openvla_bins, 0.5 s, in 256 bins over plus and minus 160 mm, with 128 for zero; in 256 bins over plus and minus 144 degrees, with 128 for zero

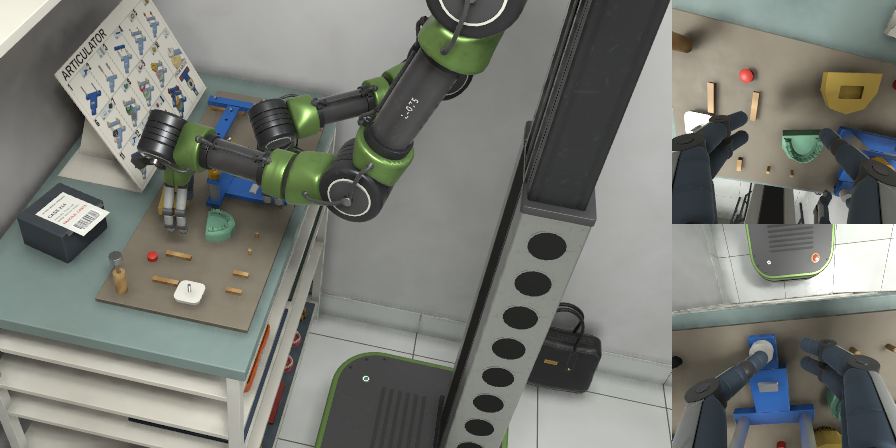R -119 -64 1572, -8 73 68, -20 66 -73, 34, tips 0 -26 145, 12 25 146, -12 25 146. L -294 -29 1457, -7 73 68, 8 -68 73, 78, tips 0 48 146, 12 -48 147, -12 -47 147. Base. Camera 1947, 8 -73 -68

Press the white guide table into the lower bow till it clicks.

128 135 134 128 128 128 70 128 128 129 128 128 128 128 128 128 128 128 128 128 128 128 159 128 128 128 128 128 128 128 128 128 128 128 128
